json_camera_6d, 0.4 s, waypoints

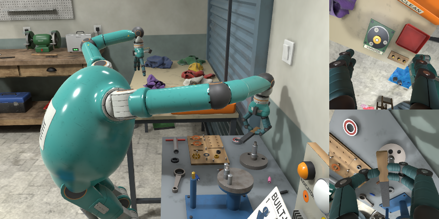R 390 100 1271, -5 90 42, 75 32 -59, 14, tips 0 -17 130, 12 14 130, -12 14 131. L -151 -240 1823, 3 92 38, 38 34 -86, 126, tips 0 75 145, 12 -74 147, -12 -74 147. Base. Camera 726, -2 -92 -38
{"right": {"position": [0.390, 0.100, 1.271], "rotation": [0.664, -0.289, 0.689, 0.746, 0.315, -0.587], "gripper": 0.014, "thumb": [0.000, -0.017, 0.130], "index": [0.012, 0.014, 0.130], "middle": [-0.012, 0.014, 0.131]}, "left": {"position": [-0.151, -0.240, 1.823], "rotation": [0.926, -0.173, 0.336, 0.377, 0.342, -0.861], "gripper": 0.126, "thumb": [0.000, 0.075, 0.145], "index": [0.012, -0.074, 0.147], "middle": [-0.012, -0.074, 0.147]}, "base": [0.000, 0.000, 0.000]}

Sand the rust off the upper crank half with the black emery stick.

{"right": {"position": [0.379, 0.108, 1.242], "rotation": [0.971, -0.095, 0.221, 0.241, 0.422, -0.874], "gripper": 0.000, "thumb": [0.000, 0.000, 0.119], "index": [0.012, -0.001, 0.122], "middle": [-0.012, -0.001, 0.123]}, "left": {"position": [-0.151, -0.240, 1.823], "rotation": [0.926, -0.174, 0.336, 0.377, 0.342, -0.861], "gripper": 0.126, "thumb": [0.000, 0.075, 0.145], "index": [0.012, -0.074, 0.147], "middle": [-0.012, -0.074, 0.147]}, "base": [0.000, 0.000, 0.000]}
